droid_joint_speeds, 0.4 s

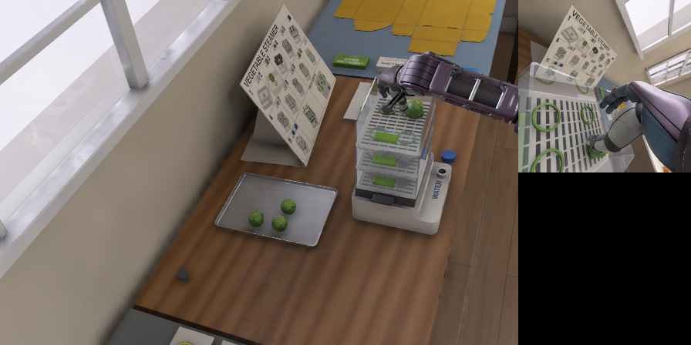R joints 126 56 -121 60 66 -69 37, 578 -534 296, 0 -33 -94, 80 -57 20, 45, tips 13 11 104, 20 68 105, 5 68 105, -9 34 55, -19 34 49. Torso joints 636. Base. Camera 243 446 1057, 44 -59 -67, -86 -50 -13

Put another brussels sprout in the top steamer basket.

[-0.04, -0.40, 0.08, -0.21, 0.23, 0.06, 0.06, 0.44, 0.000, 0.000, 0.000, 0.000, 0.000, 0.000, 0.000, 0.000, 0.000, 0.000, 0.000, 0.000, 0.001, 0.000, 0.003, -0.002, 0.000, 0.000, 0.000]
